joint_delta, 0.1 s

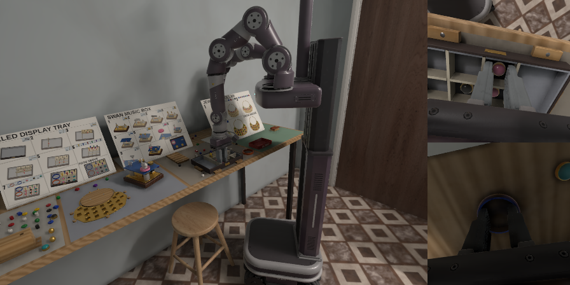R joints 29 72 18 69 0 20 9, 444 -401 16, 0 0 -100, 62 79 0, 28. L joints -3 30 80 71 -8 -1 -27, 307 176 27, -1 0 -100, 62 79 0, 20. Torso joints 898. Base. Camera 97 1113 497, 24 -90 -36, -97 -22 -7

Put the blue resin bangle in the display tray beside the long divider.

R500490502509499500500502 L502511478521490489508500 B500500500
